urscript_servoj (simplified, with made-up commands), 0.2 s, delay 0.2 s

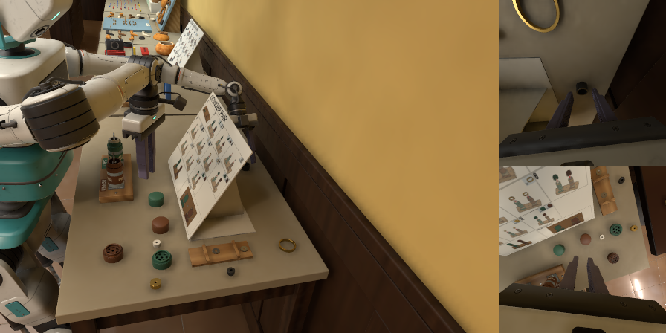R joints 116 35 -100 116 -68 86 98, 371 -115 177, 0 0 -100, -34 -94 0, 22. L joints 81 26 -90 34 -57 67 -73, 680 194 34, 19 -56 -81, 94 33 0, 47. Torso joints 361. Base. Camera 473 -932 693, 17 84 -51, 99 -13 11
right: servoj([2.0277, 0.6167, -1.7423, 2.0189, -1.1951, 1.5019, 1.7065])
right: rq_move(211)
left: servoj([1.4131, 0.4535, -1.5708, 0.5922, -0.9873, 1.1672, -1.2658])
left: rq_move(162)
set_torso([0.361])
set_base([0.000, 0.000, 0.0000])

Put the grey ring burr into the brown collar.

left: servoj([1.4008, 0.4529, -1.5705, 0.5931, -0.9892, 1.1516, -1.2632])
left: rq_move(206)
set_base([0.000, 0.000, 0.0003])
